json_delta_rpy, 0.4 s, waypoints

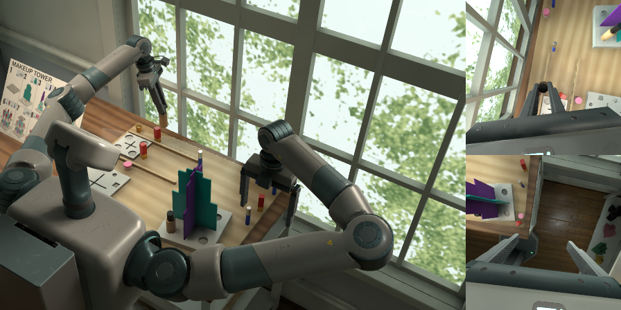R 432 -294 325, 0 0 -100, 0 -100 0, 128. L 799 327 214, 10 -27 -96, -95 -31 -1, 23. Base. Camera -521 -687 1372, 68 36 -64, 50 -86 5

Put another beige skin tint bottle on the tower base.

{"right": {"position": {"x": 0.0, "y": -0.3, "z": -0.2}, "rotation": {"roll": 0.1, "pitch": 0.0, "yaw": 0.0}}, "left": {"position": {"x": -46.7, "y": -127.3, "z": -0.2}, "rotation": {"roll": -0.4, "pitch": 0.2, "yaw": -29.4}, "grip": 0.12}, "base": {"forward": -0.2, "left": -0.1, "turn_left": 0.0}}
